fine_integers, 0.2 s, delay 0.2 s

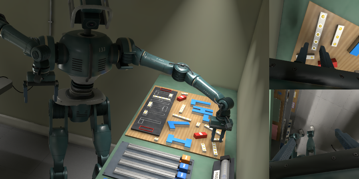R 406 -265 288, 0 0 -100, 0 -100 0, 110. L 496 612 61, -1 1 -100, -41 -91 0, 31. Base. Camera 1735 -372 977, -84 34 -42, 31 94 12
40616,-26460,28787,31411,-8,-2,11000,49568,61170,6051,-30650,6638,251,3081,0,0,0

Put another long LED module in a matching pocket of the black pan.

40605,-26448,28802,31409,-11,1,11000,49631,60852,5095,-30651,6640,250,3081,35,-12,1
